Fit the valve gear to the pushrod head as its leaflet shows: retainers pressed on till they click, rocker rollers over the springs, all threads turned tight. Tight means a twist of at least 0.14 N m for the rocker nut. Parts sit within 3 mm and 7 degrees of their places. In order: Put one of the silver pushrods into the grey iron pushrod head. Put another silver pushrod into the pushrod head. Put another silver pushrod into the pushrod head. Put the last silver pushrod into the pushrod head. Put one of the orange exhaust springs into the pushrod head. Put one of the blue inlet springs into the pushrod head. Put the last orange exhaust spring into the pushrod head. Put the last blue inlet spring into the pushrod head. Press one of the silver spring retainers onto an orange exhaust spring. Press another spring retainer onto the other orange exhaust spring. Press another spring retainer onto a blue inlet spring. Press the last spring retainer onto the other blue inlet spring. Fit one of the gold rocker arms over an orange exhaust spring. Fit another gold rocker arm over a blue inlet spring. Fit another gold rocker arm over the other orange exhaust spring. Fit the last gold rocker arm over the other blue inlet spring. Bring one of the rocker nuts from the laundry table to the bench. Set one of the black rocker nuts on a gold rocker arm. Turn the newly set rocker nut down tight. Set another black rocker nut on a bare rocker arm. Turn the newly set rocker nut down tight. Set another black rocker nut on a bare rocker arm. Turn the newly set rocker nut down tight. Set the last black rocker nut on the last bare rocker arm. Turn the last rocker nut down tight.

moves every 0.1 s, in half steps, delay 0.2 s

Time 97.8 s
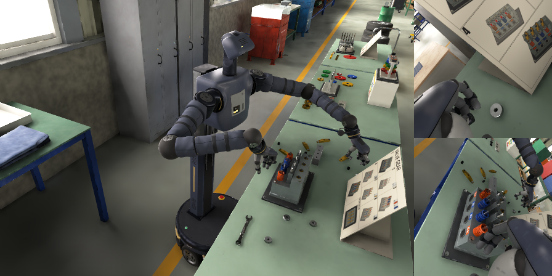C532 R559687498507600494569500573036t515521625i524572625m506572625r490540565l478540558e465654488 L700725563499600500434499575025t516481607i516425608m506457574r490460566l478460559e649664652

R446484449505512507500 L507526495500496498500
R460488463503510506500 L504512500
R479494477
hold
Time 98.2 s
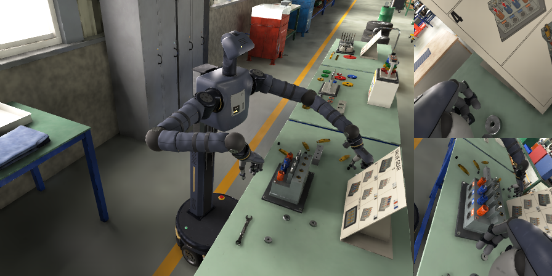C532 R542682482501600499578499563036t514521625i524572625m506572625r490540566l479539560e453649493 L704734557499600500426500567024t517481607i516425608m506457574r490460566l478460559e648668642

R500500500500500500500
hold
hold
hold
L498510500
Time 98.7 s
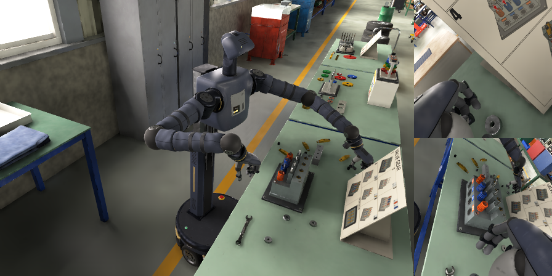C532 R540682480500600500579500562036t514521625i524572625m506572625r490540566l479539560e453649493 L704734557500600500426500567024t517481607i516425608m506457574r490460566l478460559e648668642

L498524500
L500528500500498500500
L502526500
L500524500
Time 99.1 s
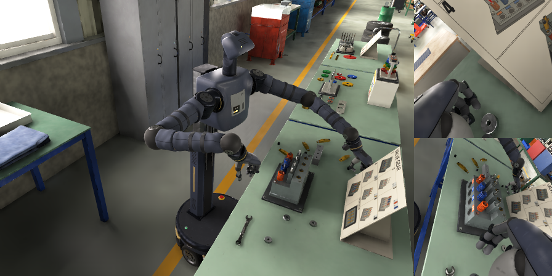C532 R540682480500600500579500562036t514521625i524572625m506572625r490540566l479539560e453649493 L704738557500600500426500567024t517481607i516425608m506457574r490460566l478460559e647669641

L500520500
L500512500
hold
hold
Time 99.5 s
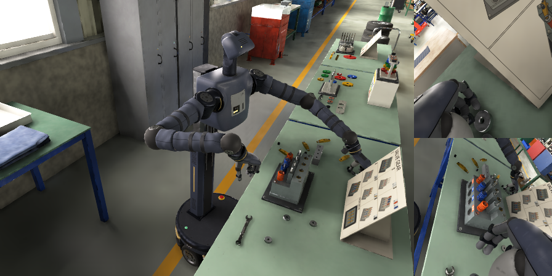C532 R540682480500600500579500562036t514521625i524572625m506572625r490540566l479539560e453649493 L704742557500600500425500566024t517481607i516425607m506457574r490460566l478460559e646672639

Lt500496500i500505501
hold
hold
Li500505500
Li501505500
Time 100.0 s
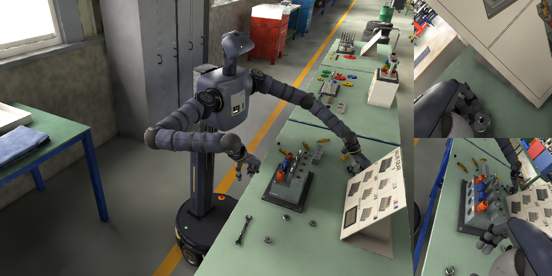C532 R540682480500600500579500562036t514521625i524572625m506572625r490540566l479539560e453649493 L704742557500600500425500566019t517477607i517430608m506457574r490460566l478460559e646672639

Lt501498500i501505500
Lt500497499i500502500
Lt500499499
Lt500497499i500503499m500500498r500500498l501500498
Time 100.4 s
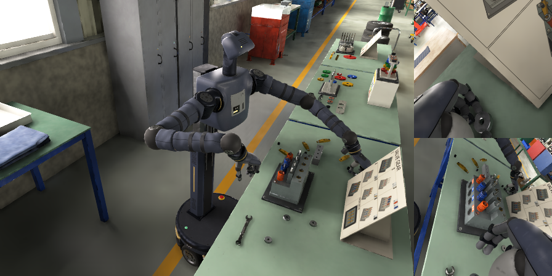C532 R540682480500600500579500562036t514521625i524572625m506572625r490540566l479539560e453649493 L704742557500600500425500566016t517476607i518434608m506457574r490460566l478460559e646672639

Lt500497499i501504499m500500497r500500497
L500490500t500496499i501505499m500500497l501500497
L498468500t500496499i501506499m500500497r500500497
L490440499500498498500i501506498m500500497r500500497l500500498
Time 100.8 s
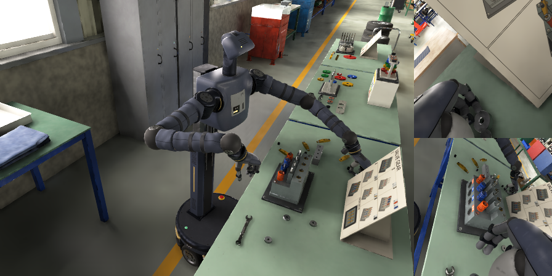C532 R540682480500600500579500562036t514521625i524572625m506572625r490540566l479539560e453649493 L704742557500600500425500566014t517475606i518434607m506457572r490460564l479460558e646672639

L478418499500494500500m500500497l500500498
L456412501500486500500m500500497r500500497l500500498e512456538
L429416502500478500500
L407430501500472500500m500500497r500499497l500499498
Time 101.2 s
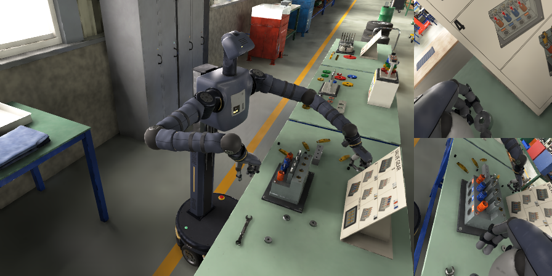C532 R540682480500600500579500562036t514521625i524572625m506572625r490540566l479539560e453649493 L699726557501600500422501562014t517474607i518434608m506457568r490460560l479460555e649664646

L395444500500466502500
L387454501502464502500m500500497l500499498
L387456501502464502500m500499498r499499498l500499498e502486480
L387456499502464502500e502484466
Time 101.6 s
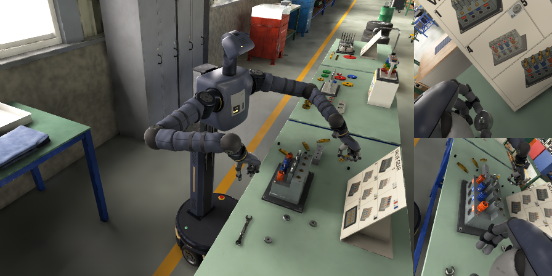C532 R540682480500600500579500562036t514521625i524572625m506572625r490540566l479539560e453649493 L680714557500600499410501544014t517474607i518434608m506457565r490459558l479459553e650661650

L385456500502466500500e498488447
L385456500502466500500m500499499r500498499e495492439
L385456500502464502500e492484429
L385456498502464502500e490454418
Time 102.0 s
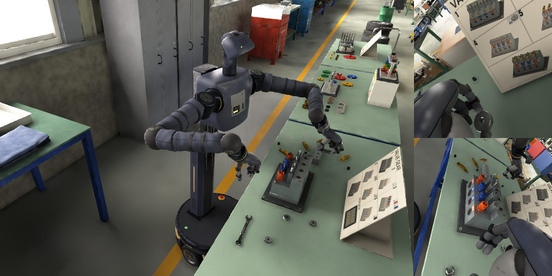C532 R540682480500600500579500562036t514521625i524572625m506572625r490540566l479539560e453649493 L655704557501600499402501519014t517474607i518434608m506456564r490458556l478458551e650658643

L385456498502464502500e484426412
L385460500502464502500e471410406
L383466500502464502500e459400406
L397492502502468500500e454414416
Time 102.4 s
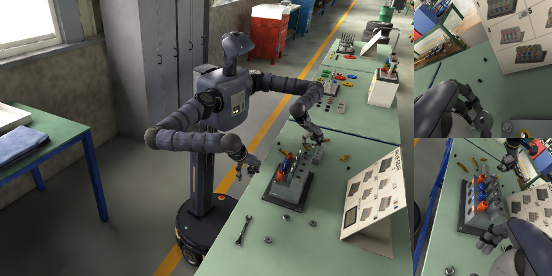C532 R540682480500600500579500562036t514521625i524572625m506572625r490540566l479539560e453649493 L630695558501600499400500492014t517474607i518434608m506455563r490457556l478458551e648649626

L421532503504476500500e454446430
L452552500502484502500e464468449
L478554499e476480469
L494538501e488492484
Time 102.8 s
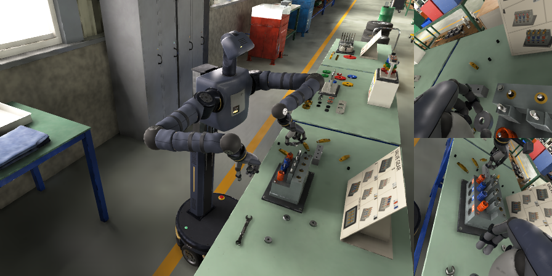C532 R540682480500600500579500562036t514521625i524572625m506572625r490540566l479539560e453649493 L610697558502600500404501471014t517474607i518434608m506455563r490457556l478458551e638632609

L500516502e497498496
hold
hold
hold
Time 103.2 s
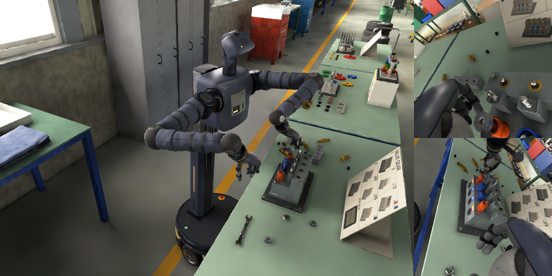C532 R540682480500600500579500562036t514521625i524572625m506572625r490540566l479539560e453649493 L608703558501600499405500469014t517474607i518434608m506455563r490457556l478458551e635629604

L498508500
L498514500
L500514500
L500512500
L500514500
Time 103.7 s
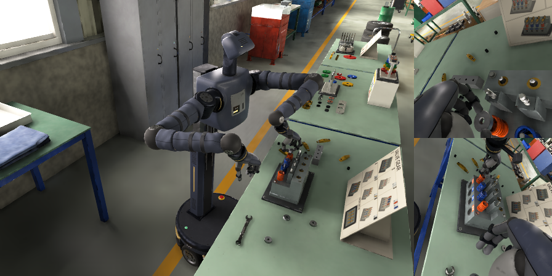C532 R540682480500600500579500562036t514521625i524572625m506572625r490540566l479539560e453649493 L608705558500600500405500469014t517474607i518434608m506455563r490457556l478458551e635630604

L500516500
hold
hold
hold
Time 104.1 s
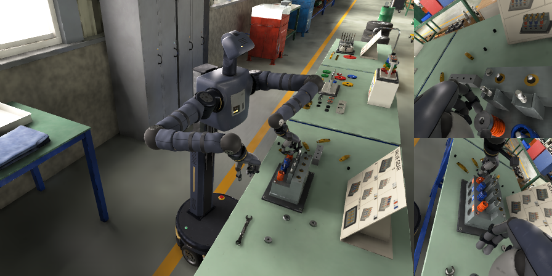C532 R540682480500600500579500562036t514521625i524572625m506572625r490540566l479539560e453649493 L608708558500600500405500469014t517474607i518434608m506455563r490457556l478458551e635632603

L500500502500498500500t500498499i500503499
Lt500501500i500501500
L500500500t500502500i500499500
Lt499503500i500497500
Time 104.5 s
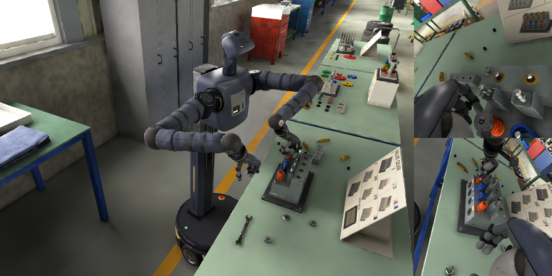C532 R540682480500600500579500562036t514521625i524572625m506572625r490540566l479539560e453649493 L608709558500600500405500469014t517474607i518434608m506455563r490457556l478458551e635633603

Lt499504500i500496499
hold
Lt500500499m500501504r500501502l500501502
Lm500502507r500502506l501503503
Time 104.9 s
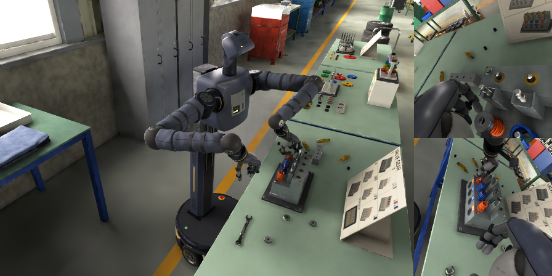C532 R540682480500600500579500562036t514521625i524572625m506572625r490540566l479539560e453649493 L608709558500600500405500469019t517477607i517431608m506455563r490457556l478458551e635633603

L500496500m500502507r500501504l501502505
L500492500i499500500m500500506r500503504l500501503
L500488502m500500505r500502504l500500502
L500488502l500500502
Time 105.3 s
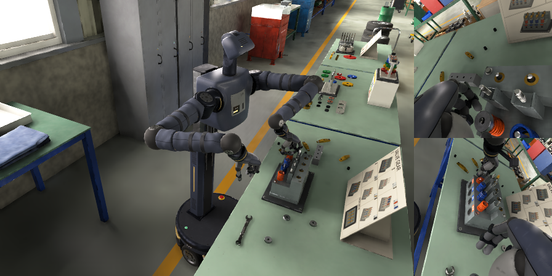C532 R540682480500600500579500562036t514521625i524572625m506572625r490540566l479539560e453649493 L608708558500600500405500469019t517478606i517429608m506457569r490459560l479461554e635633603

L500490500
Lr500500502l501500502
hold
Lr500499501l500500502
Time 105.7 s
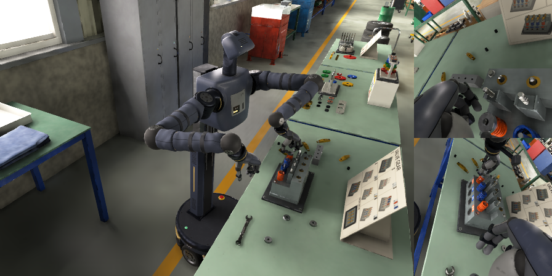C532 R540682480500600500579500562036t514521625i524572625m506572625r490540566l479539560e453649493 L608706558500600500405500469019t517477606i517429608m506457574r490461564l478461557e635631604

Lr500499501
Lt501495500i501505500l500500501
hold
Li501505500
Li500505500
Lt500499500i500504500
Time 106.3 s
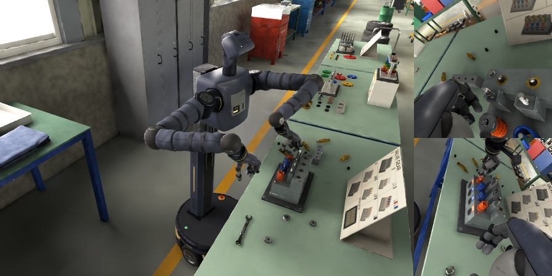C532 R540682480500600500579500562036t514521625i524572625m506572625r490540566l479539560e453649493 L608706558500600500405500468014t517474606i517433608m506457574r490460566l478461559e635631604

Lt500498500
Lt500497500i500502500
Lt500496500
Lt500498499i501504499
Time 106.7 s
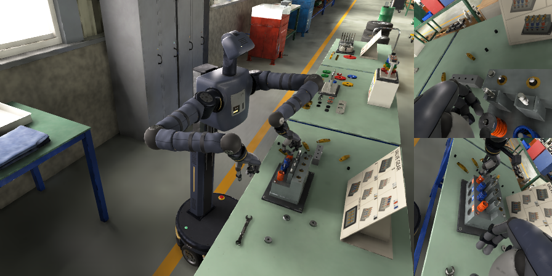C532 R540682480500600500579500562036t514521625i524572625m506572625r490540566l479539560e453649493 L608706558500600500405500469009t517471606i518437608m506457574r490460566l479461559e635631604

Lt500498500i500501500
Lt500498499i500503499r500500499
L500498500t500499501i500498501r500500501
L500502500r500500501
L500508500t500501501
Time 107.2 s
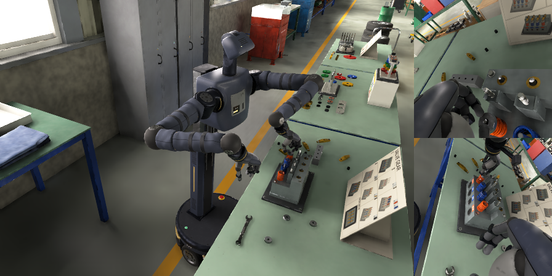C532 R540682480500600500579500562036t514521625i524572625m506572625r490540566l479539560e453649493 L608706558500600500405500469003t517467606i518440607m506457574r490460566l479461559e635631604

L500514502
L500516502
L500518502i499500500r500500499
L500524500i499500501
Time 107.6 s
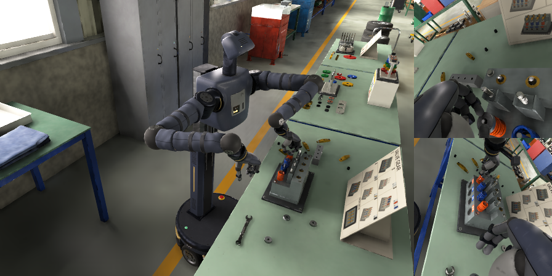C532 R540682480500600500579500562036t514521625i524572625m506572625r490540566l479539560e453649493 L608707558501600499405500468005t517468606i519438607m506457574r490460567l479461559e635632603

L500526500
L500524502i499499502
Lt501498500i500502500m500500499r500500499l500500499
Lt501495499i501505499m500500497r500500497l501500497
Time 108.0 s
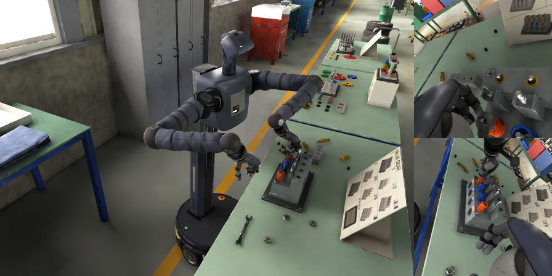C532 R540682480500600499579500562036t514521625i524572625m506572625r490540566l479539560e453649493 L608708558501600499405501468004t517467605i518438606m506457574r490460566l479461559e635633603

Lt501491498i501508498
Lt501490498i501509498m500500497r500500497
Lm500500497r500500497l501499498
L500514500t501495499m500500498r500500498l500500498
L500506502t501501501i500500502m500500501r500500501l500500501
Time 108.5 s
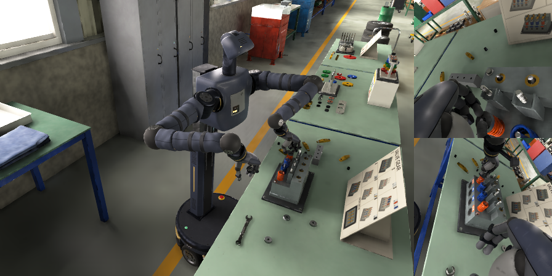C532 R540682480500600499579500562036t514521625i524572625m506572625r490540566l479539560e453649493 L608708558501600499405501468000t517463603i519441604m507457571r490460563l479461557e635633603

L502496502t500508504i499494504m500499503r500499503l500501502
L502488502t500510505i498492504m500499504l500501503
L500486502t499509504i498491504m500500502r500500502l500500502
Lt500504500i499496501m500500502r500500502l500500502
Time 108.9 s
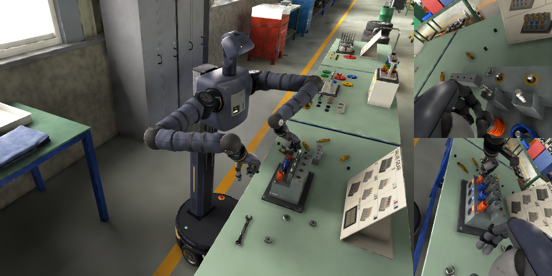C532 R540682480500600500579500562036t514521625i524572625m506572625r490540566l479539560e453649493 L608708558501600500405500469000t518463604i519442605m507457570r490460563l479461556e635633603

L500498500i500499500m500500502
hold
hold
hold
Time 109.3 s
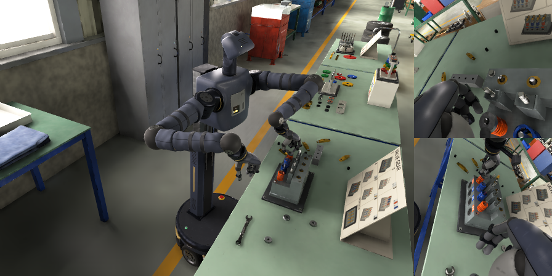C532 R540682480500600500579500562036t514521625i524572625m506572625r490540566l479539560e453649493 L608706558500600500405500469011t517471606i517434608m507456573r491460565l479461559e635632604

hold
Rt500497500i499505501m500496498
Rt500487501i497516502m499483487
Rt501475501i496526501m499474469
Rt501471499i495527498m500476460
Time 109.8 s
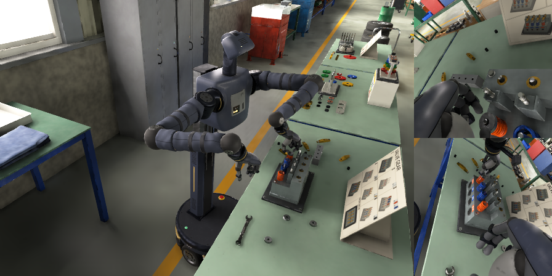C532 R540682480500600500579500562038t514520625i523575626m506570624r490540566l479539560e453649493 L608706558500600500405500469011t518471606i517434608m507456574r491459566l479461559e635632604

Rt501479497i494518496m501489467
Rm501497482
Rt500496499m501499492
Rm500500495
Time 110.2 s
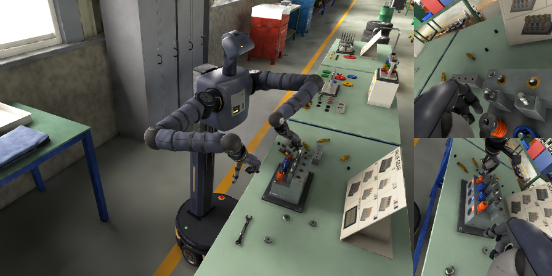C532 R540682480500600500579500562068t515490624i517603625m506543582r490540566l479539560e453649493 L608706558500600500405500469011t518471606i517434608m507456574r491459566l479461559e635632604

hold
R502504498500502500500t500505501i500494501 L500492500
R509518489500506500500t500511501i500488501m500500499 L500472500e497472506
R521536478500512500500t500514501i500488500 L502446502500504500500e490438513
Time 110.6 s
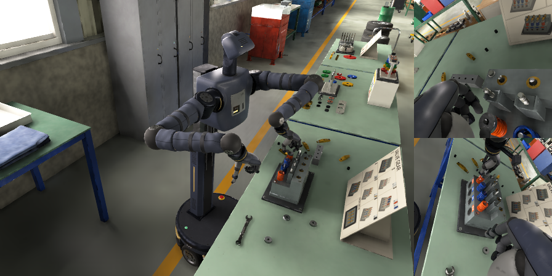C532 R540682480500600500579500562071t515488623i516604624m506543575r490540566l479539560e453649493 L608706558500600500405500469011t518471606i517434608m507456574r491459566l479461559e635632604

R528552467500520500500t500513498 L507420509500510500500e492422529
R535564458500524500500t499511492i499492489 L516406520500520500500e500416554
R544576453500528500500t500513483i500488482 L528406538502538500500e517426591
R549584447500532500500t501510485i501489484 L540418551502554500500e530450620
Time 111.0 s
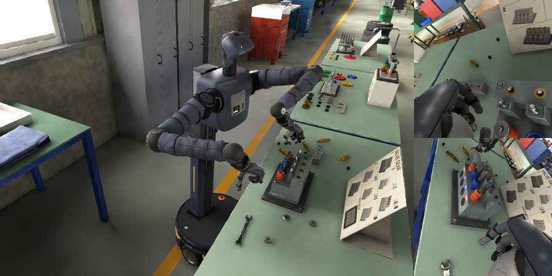C532 R545691474500600500585500552048t516504623i516590625m506543574r490540566l479539560e455651492 L609692559500600499403500474011t518471606i517434608m507456574r491459566l479461559e634620607

R551586448498532500500t501509489i501493491e538526486 L547442560500562500500e537480641
R551586446498532500500t499503499i500498500m500500499 L549466562500564502500e538508654
R549586445498532498500t499499499i500499499m500501500 L549484562500566500500e531530661
R545584447498532498500t500502499i500498499m500501500 L549496562500566500500e518550667
